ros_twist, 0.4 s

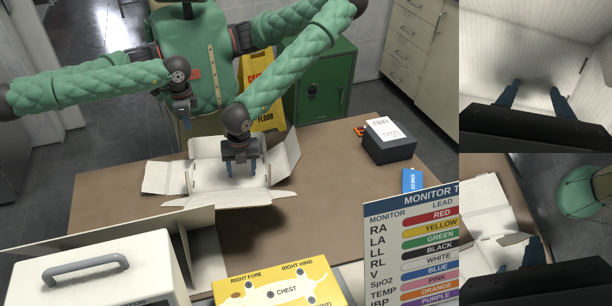R 503 -155 105, 0 0 -100, -96 29 0, 0. L 697 -44 19, 0 -1 -100, 29 96 0, 62. Base. Camera 1475 -291 832, -72 20 -67, 34 94 -8

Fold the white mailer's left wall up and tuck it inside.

right_twist: {linear: {x: 0.061, y: -0.015, z: -0.021}, angular: {x: 0.00, y: 0.00, z: 0.00}}
right_gripper: {position: 0.000}
left_twist: {linear: {x: -0.002, y: 0.002, z: -0.034}, angular: {x: 0.01, y: 0.01, z: -0.02}}
left_gripper: {position: 0.062}
cmd_vel: {linear: {x: 0.000, y: 0.000}, angular: {z: 0.000}}
